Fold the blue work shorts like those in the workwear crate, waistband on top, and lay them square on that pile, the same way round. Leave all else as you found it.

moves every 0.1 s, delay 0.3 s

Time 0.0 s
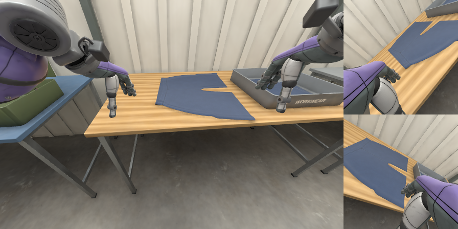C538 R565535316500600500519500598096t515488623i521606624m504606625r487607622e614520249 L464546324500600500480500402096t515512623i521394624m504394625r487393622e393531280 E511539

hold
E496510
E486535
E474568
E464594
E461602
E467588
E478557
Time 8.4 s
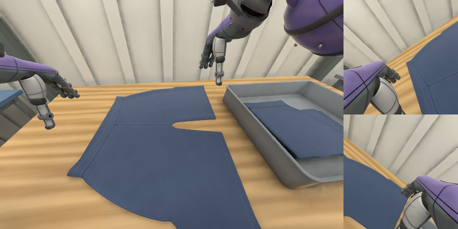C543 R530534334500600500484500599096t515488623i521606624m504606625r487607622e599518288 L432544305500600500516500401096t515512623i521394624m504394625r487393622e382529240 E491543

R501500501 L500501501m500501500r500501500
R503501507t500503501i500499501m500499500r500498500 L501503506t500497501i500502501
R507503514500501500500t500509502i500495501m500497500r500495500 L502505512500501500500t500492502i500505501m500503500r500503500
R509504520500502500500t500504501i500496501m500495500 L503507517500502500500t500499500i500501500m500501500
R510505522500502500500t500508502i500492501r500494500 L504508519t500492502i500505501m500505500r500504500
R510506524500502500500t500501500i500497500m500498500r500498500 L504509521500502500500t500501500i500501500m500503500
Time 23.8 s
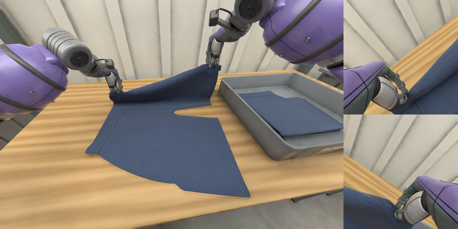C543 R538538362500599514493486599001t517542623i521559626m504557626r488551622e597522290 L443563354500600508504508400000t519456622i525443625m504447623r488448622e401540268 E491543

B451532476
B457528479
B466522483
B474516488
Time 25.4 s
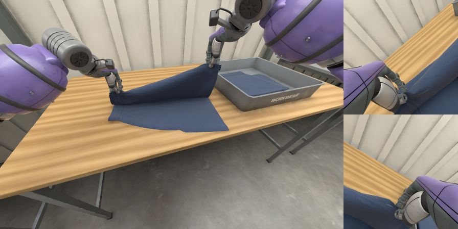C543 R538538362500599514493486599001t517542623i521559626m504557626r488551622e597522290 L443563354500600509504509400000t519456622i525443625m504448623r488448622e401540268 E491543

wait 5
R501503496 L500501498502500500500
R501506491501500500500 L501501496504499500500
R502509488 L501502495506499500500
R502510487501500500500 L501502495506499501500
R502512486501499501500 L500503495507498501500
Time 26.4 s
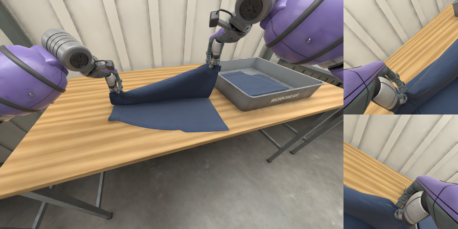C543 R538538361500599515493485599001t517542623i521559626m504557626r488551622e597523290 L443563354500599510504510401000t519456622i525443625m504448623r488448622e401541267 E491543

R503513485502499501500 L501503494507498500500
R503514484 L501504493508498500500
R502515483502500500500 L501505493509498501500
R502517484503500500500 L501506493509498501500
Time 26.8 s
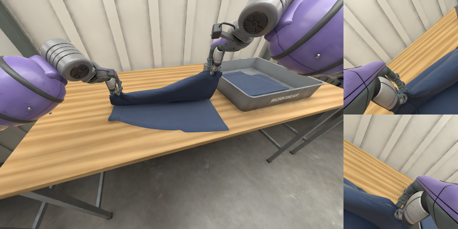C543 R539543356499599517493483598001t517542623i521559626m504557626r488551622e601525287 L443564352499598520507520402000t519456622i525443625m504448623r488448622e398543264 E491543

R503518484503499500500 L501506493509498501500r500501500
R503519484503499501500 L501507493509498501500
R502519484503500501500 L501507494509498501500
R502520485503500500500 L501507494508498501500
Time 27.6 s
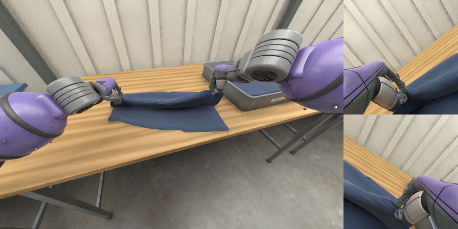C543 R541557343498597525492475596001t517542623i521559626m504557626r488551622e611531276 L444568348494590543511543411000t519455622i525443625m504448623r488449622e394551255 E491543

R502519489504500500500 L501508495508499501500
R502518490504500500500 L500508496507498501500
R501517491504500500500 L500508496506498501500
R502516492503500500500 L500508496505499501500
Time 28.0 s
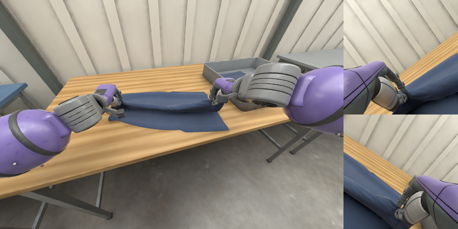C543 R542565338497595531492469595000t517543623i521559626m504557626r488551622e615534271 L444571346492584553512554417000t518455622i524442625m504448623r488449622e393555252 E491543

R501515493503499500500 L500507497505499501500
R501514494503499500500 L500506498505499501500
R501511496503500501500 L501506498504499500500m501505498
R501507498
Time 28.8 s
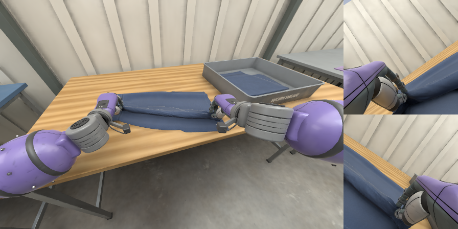C543 R542576333496592539492461592000t517543623i521559626m504557626r488551622e618538265 L444576344489576563513564425000t518455622i524442626m504448623r488449622e393561247 E491543

hold
Lt501476488
Rt501518492i499485494m501493496r500503500 Lt500484492i496514494m500501499r499497500
Rt499502498i499495497m500500498r500508500 Lt498500499i497504498m500495501r499492500
Rt499490501i499502499m500504499r500511500 Lt497512502i498497500m500491502r500489500
Rt498488502i499502500m500505500r500508500 Lt498514503i499496500m500491502
Rt499489501i500503500r500505500 Lt498514502i499495500m500493501
Rt499495501m500502500 Lt499506501m500498500
Rt500499500 Lt500501500i500499500
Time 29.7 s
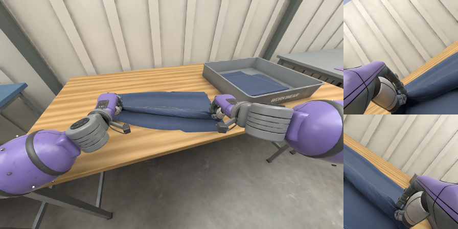C543 R542576333496592539492461592005t516539623i521560625m504559625r488558622e618538265 L444576344489577563513564425000t516458622i522442625m504443624r487442622e393561247 E491543

Rt500499500i500503500m500503500r500503500 Lt500502500i500497500m500498500r500497500
Rt500494500i500507500m500507500r500508500 Lt500507500i500493500m500493500r500492500
Rm500507500 Lt500507500
hold
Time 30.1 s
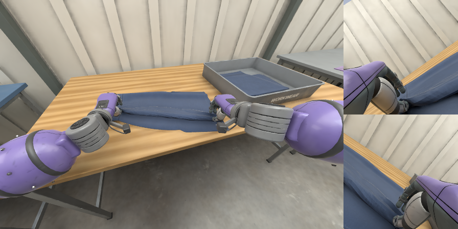C543 R542576333496592539492461592018t515530624i521563625m504563625r488563622e618538265 L444576344489577563513564425017t515469624i521437625m504437625r488437622e393561247 E491543

hold
hold
Rt500498500i500502500m500502500r500502500 Lt500503500i500497500m500497500r500498500
Rt500495500i500506500m500505500r500505500 Lt500505500i500494500m500495500r500495500
Rt500495500i500505500 Li500495500m500495500
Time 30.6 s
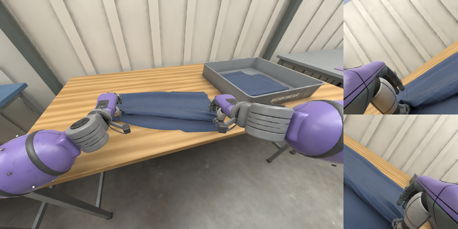C543 R542576333496592539492461592031t515524624i521570625m504570625r488570622e618538265 L444576344489577563513564425031t515476624i521430625m504430625r488430622e393561247 E491543

hold
hold
hold
hold
hold
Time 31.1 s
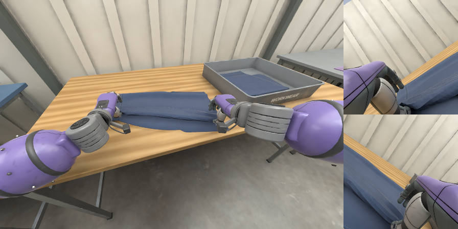C543 R542576333496592539492461592041t515519624i521575625m504575625r488575622e618538265 L444576344489577563513564425041t515481624i521425625m504425625r488425622e393561247 E491543

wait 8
R500496500499500499500t500499500i500501500m500501500r500501500 L500496498499500500500t500501500i500499500m500499500r500499500
R500492499498500499500t500498500i500502500m500502500r500502500 L500492497497501500500t500503500i500498500m500498500r500497500
R499489499498500500500i500502500 L500489496496501499500
R499488500497499500500t500498500i500502500m500502500r500502500 L500488496496501499500t500503500i500498500m500498500
R500488500497499500500t501497500i500502500m500502500r500503500 L500488496495501499500i500498500m500498500r500498500
R500488500496500499500i500502500m500502500 L501487496494501499500t500502500i500497500m500498500r500498500
R500488500496500499500t500496500i500504500m500503500r500503500 L501488497493501499500t500503500i500497500m500497500r500497500
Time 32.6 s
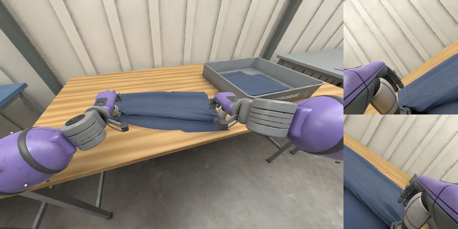C543 R542573333497593537491463592044t514518624i521576625m504577625r488577622e618537266 L444574342490579561513562422045t515483624i521423625m504423625r488422622e392559247 E491543

R499489501496499499500t500498500i500502500 L501489497493501500500e498486506
R499492501495499499500t500495500i500504500m500505500r500504500 L502492498492502500500t501505500i500496500m500496500r500496500
R498495502494499500500t500498500i500502500m500502500r500502500 L504494499491502499500t501502500i500498500m500498500r500498500
R495497503493499500500t500493500i500507500m500506500r500507500 L507496501490503499500t500506500i500494500m500494500r500494500
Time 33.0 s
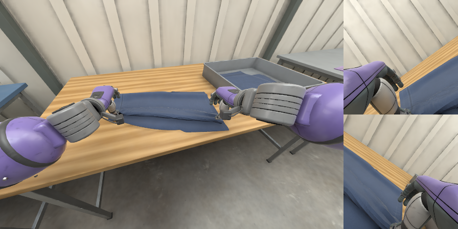C543 R542569333497595532490468594050t515515624i521579625m504579625r488580622e617535267 L445569341492583555513555418050t514485624i521421625m504421625r488420622e392556249 E491543

R491498504492498499500t500498500i500502500m500502500r500502500e492496514 L512497503488503499500t500502500i500498500m500498500r500498500
R485499506492498498500t500493500i500507500m500507500r500507500e485496522 L518499504486504499500t500507500i500493500m500493500r500493500
R481499508491497498500t500498500i500502500m500502500r500502500 L522499505485505500500t500502500i500498500m500498500r500498500
R477499510490497498500t500493500i500507500m500507500r500507500 L527498505484506500500t500507500i500494500m500494500r500493500
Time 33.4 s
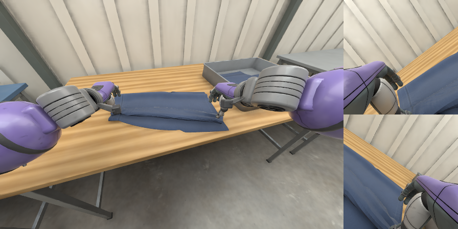C543 R541566333497597524489476596058t515510624i521583625m504583625r488584622e616534270 L447566340494590544511544411058t515489624i521417625m504417625r488416622e392551253 E491543

R475499511490497499500t500498500i500502500m500502500r500502500 L530498505483506499500t500502500i500498500m500498500r500498499
R474499510490497499500t500493500i500507500m500507500r500507500 L530498505484505499500t500507500i500493500m500493500r500493499
R476500510490497499500t500497500i500502500m500503500r500502500 L529499505485505500500t500502500i500498500m500498500r500498500e526487526
R478499509491497498500t500492500i500507500m500508500r500507500 L526499504486505500500t500507500i500493500m500493500r500493500
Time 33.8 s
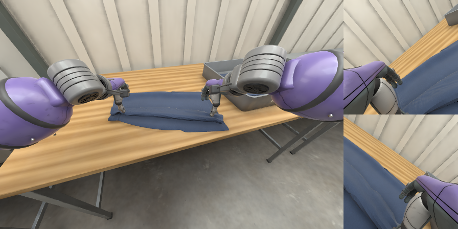C543 R534566335499599511484489598069t515505625i521589625m504589625r488589622e609533279 L455566341497597524505524403068t515495624i521412625m504411625r487411622e399548263 E491543

R482500507493498498500t500497500i500503500m501503500r500503499 L521499504488504500500t500502500i500498500m500498500r500498500
R487500505494499499500t500493500i500507500m501507500r500508499 L514500503490503499500t500507500i500493500m500493500r500493500
R493500503496499500500t500492499i500505500m500509500r500508500 L509500502493502499500t500510499i500494500m500490500r500493500
R497502502497499500500i500506499r500506500 L504503501495502500500r500493500
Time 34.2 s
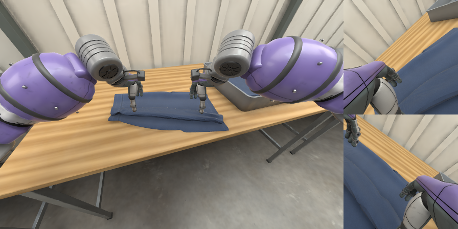C543 R524566339501600496480504598081t515499625i521595625m503595625r488595622e598532289 L467566342499600502497502400079t515500624i521406625m504406625r487405622e409543274 E491543

R499505501498499499500i500504499r500504500 L501505501497501500500i500495499r500494500
R500509501498500499500r500502500 L500509501497501500500
R500511500498500500500 L499511501497500500500
R500512500498500500500 L500513500498500500500
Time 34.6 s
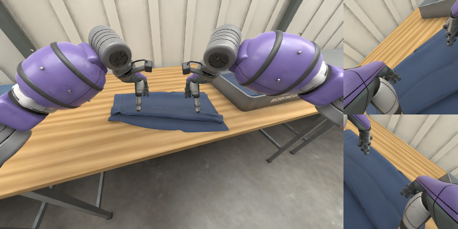C543 R520566340502599490479511597096t515489623i522603625m504605626r487605622e593532293 L472566342499600491494491401096t515511623i521397625m504395625r487397622e415542278 E491543

R500513500 L500513500498501500500
R500513500 L500513500
R500513500 L500513500
R500512500499499500500 L500512500
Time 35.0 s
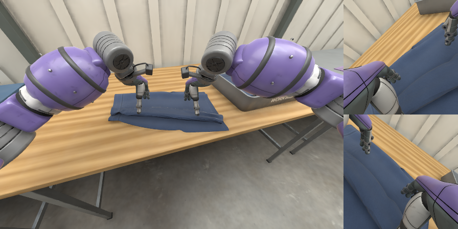C543 R520570340503599486478514597096t515488623i522606624m504606626r487607622e593533293 L472570343499599487493487401096t515512623i521396625m504394625r487393622e416543278 E491543

R500510500 L499510500
R500506500 L499506500
L500502500
hold
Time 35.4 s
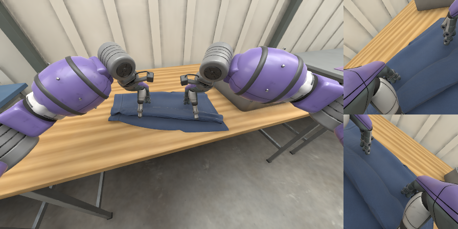C543 R520576340504599486478515596096t515488623i522606624m504606626r487607622e593536293 L472576343499599485492485401096t515512623i521396625m504394625r487393622e416546278 E491543

hold
hold
hold
hold
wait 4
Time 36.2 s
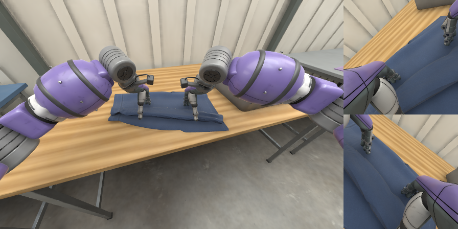C543 R520577340504599485478515596096t515488623i522606624m504606626r487607622e593536293 L472577343499599486492485401096t515512623i521396625m504394625r487393622e415547277 E491543

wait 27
R500500498 L500500498
R500500496 L500500496
R500500494 L499500494
R500500494 L499500494
R500500494 L500500494
R500500494 L500500495
R499500494 L500500495
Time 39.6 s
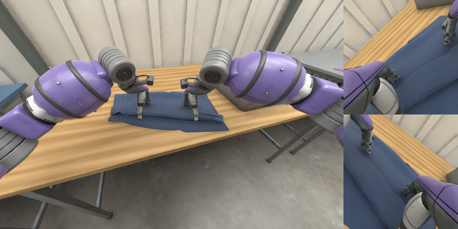C543 R520577339504599485477515596096t515488623i522606624m504606626r487607622e593536292 L471577341499599486492486401096t515512623i521396625m504394625r487393622e415547277 E491543

R499500494 L499500494499500501500
R499500494 L499500494
R500500494 L500500494500500500500
R500500494 L500501494
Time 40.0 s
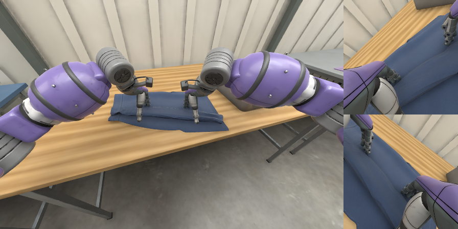C543 R520577336504599485478515596096t515488623i522606624m504606626r487607622e594536292 L471577339499599486492486401096t515512623i521396625m504394625r487393622e413547276 E491543

R500500494 L500500495
R500500494 L500500495
R500501494500501500500 L500500495
R499501494 L499501494
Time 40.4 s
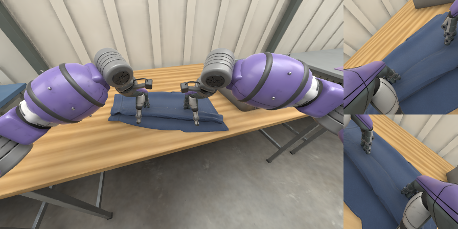C543 R520577334504599486477515596096t515488623i522606624m504606626r487607622e595536291 L471577336499599485492485401096t515512623i521396625m504394625r487393622e412548275 E491543

R499500494 L499500494
R500500494 L499500494
R500500494 L500500495e497497499
R500500494 L500500494
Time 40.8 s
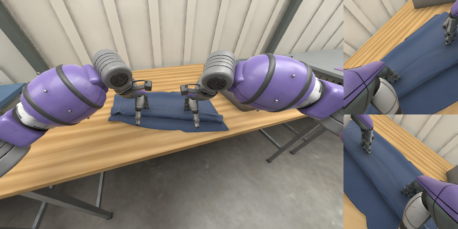C543 R520577331503599486478515596096t515488623i522606624m504606626r487607622e595537291 L471577334499599485492485401096t515512623i521396625m504394625r487393622e411548274 E491543

R499500494 L500500494
R499500494 L499500495
R500500494 L499500495
R500500494 L499500495
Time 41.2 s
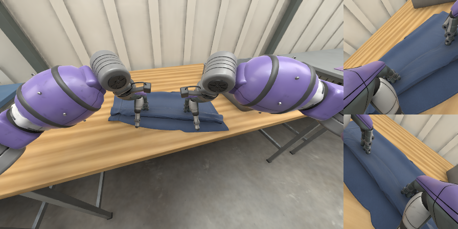C543 R520577329503599486478515596096t515488623i522606624m504606626r487607622e596537291 L471577332499599485492485401096t515512623i521396625m504394625r487393622e410548273 E491543

R499500494 L500500494
R499500494 L500500494
R500500494 L500500495
R500500494 L500500495
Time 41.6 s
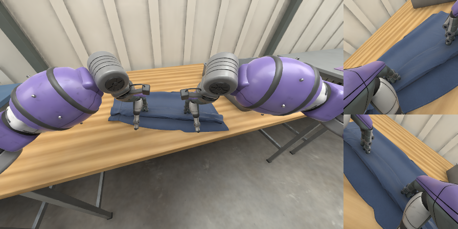C543 R520577326504599486478515597096t515488623i522606624m504606626r487607622e596537290 L471577330499599485492485401096t515512623i521396625m504394625r487393622e409548272 E491543

R500500494 L500500494
R499500494 L499500494
R499500494 L499500495
R500500493 L499500495
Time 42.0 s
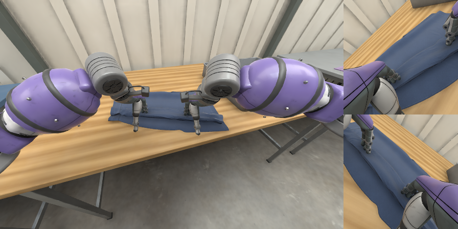C543 R520577324503599486478515596096t515488623i522606624m504606626r487607622e597537290 L471577327499599485492485401096t515512623i521396625m504394625r487393622e408548272 E491543

R500500494 L500500494
R500500494 L500500494
R499500494 L500501494
R500500494 L499501495
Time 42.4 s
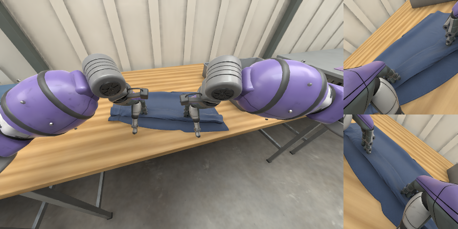C543 R519577321504599486478515596096t515488623i522606624m504606626r487607622e597537290 L470577325499599485492485401096t515512623i521396625m504394625r487393622e407549271 E491543

R500500494 L499500495
R500500494 L499500494
R499500494 L500500494
R499501494 L500500494
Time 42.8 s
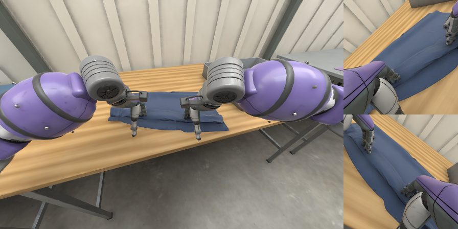C543 R519577319503599486478515596096t515488623i522606624m504606626r487607622e597537289 L470577323499599485492485401096t515512623i521396625m504393625r487393622e406549270 E491543

R500501494 L500500495
R500500494 L499501495i500498499
R500500494 L499500494
R499500494 L499500494
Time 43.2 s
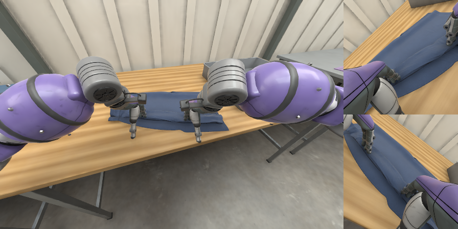C543 R519577316503599486478515597096t515488623i522606624m504606626r487607622e597537289 L470577320499599485492485401096t515512623i521396625m504394625r487393622e405549269 E491543

R499500494 L500500495i500497499
R499500494 L500500495
R500500494 L500500494
R500500494 L499500494
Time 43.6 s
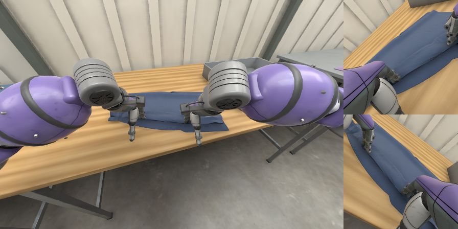C543 R519577314503599486478515597096t515488623i522606624m504606625r487607622e598537289 L470577318499599485492485401096t515512623i521397625m504394625r487393622e404549268 E491543

R500500494 L499500494
R500500494 L500500495
R500500494 L500500495
R500500494 L500500495
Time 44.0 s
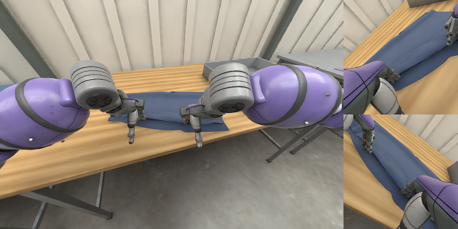C543 R519577311503599486478515597096t515488623i522606624m504606625r487607622e598537289 L470577316499599485492485401096t515512623i521395625m504394625r487393622e403550267 E491543

R499500494 L499500494
R499500494e499497501 L500500494
R499500494e499496501 L500500494
R500500494 L499500495
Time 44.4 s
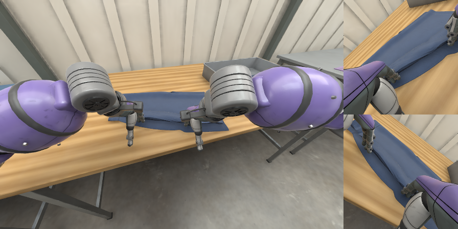C543 R519577309503599486478515597096t515488623i522606624m504606625r487607622e598537289 L470577313499599485492485401096t515512623i521395625m504394625r487393622e403550266 E491543

R500500494 L499500495
R500501494 L500501494
R500500494 L500501494
R500500494 L499500495
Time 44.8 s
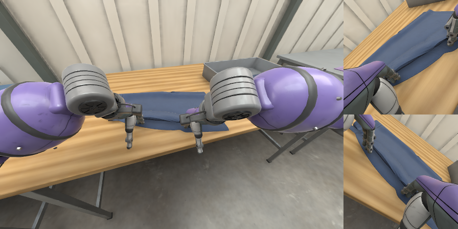C543 R518577306503599486478515596096t515488623i522606624m504606625r487607622e598536289 L469577311499599485492485401096t515512623i521395625m504394625r487393622e402550266 E491543

R499500494 L499500495
R499500494 L500500494
R499500494 L500500494
R500500496 L500500496e498497499
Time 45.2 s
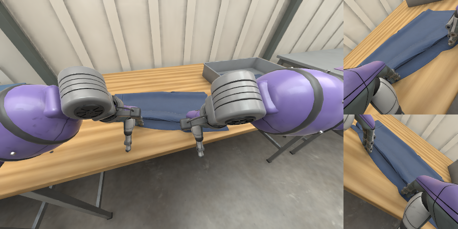C543 R519577304504599486478515597096t515488623i522606624m504606625r487607622e598537289 L469577309499599485492485401096t515512623i521395625m504394625r487393622e401550265 E491543

hold
hold
hold
hold
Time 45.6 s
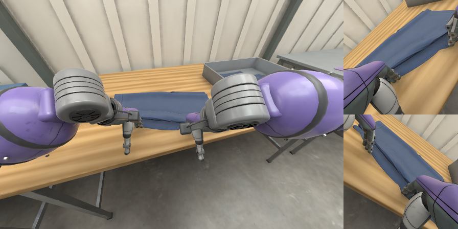C543 R518577301503599486478515596096t515488623i522606624m504606625r487607622e597537290 L469577307499599485492485401096t515512623i521395625m504394625r487393622e400550264 E491543

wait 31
R500495502 L501495502
R501490504 L501490504
R501488507 L502487507
R502488509 L503488508499500500500
R502491512 L504491511
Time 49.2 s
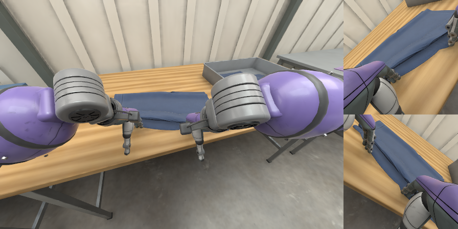C543 R518577302504599485478515596096t515488623i522606624m504606625r487607622e597536290 L469577307499599485492485401096t515512623i521395625m504394625r487393622e401549264 E491543

R503495514 L504495513
R503498518 L505497517
R504499521 L506499519
R504499522 L507499521
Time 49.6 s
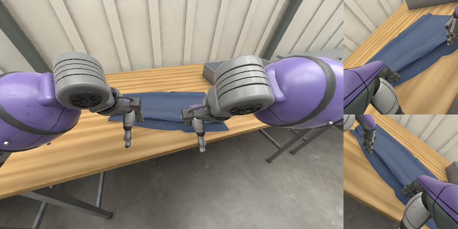C543 R519572305504599485478515596096t515488623i522606624m504606625r487607622e598534290 L470572310499599484492484402096t515512623i521395625m504394625r487393622e403547267 E491543

R504500521 L507500521
R503501519 L506500518
R503502516 L505502515
R503506513 L504506512
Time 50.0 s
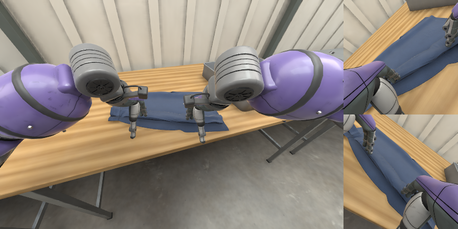C543 R521571313504599485478515596096t515488623i522606624m504606625r487607622e599534289 L473571318499599484492484402096t515512623i521395625m504394625r487393622e407546271 E491543

R502510510 L503510510
R501512508 L502512508
R501511506 L502511506
R501507503 L501507503
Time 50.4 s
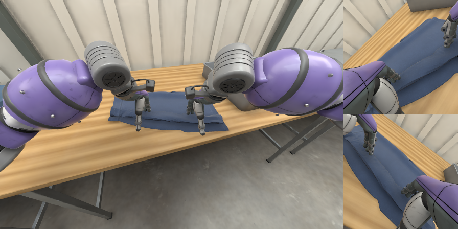C543 R522572320504599485478515596096t515488623i522606624m504606625r487607622e599535289 L475572324499599484492484402096t515512623i521395625m504394625r487393622e411546274 E491543

hold
hold
hold
hold
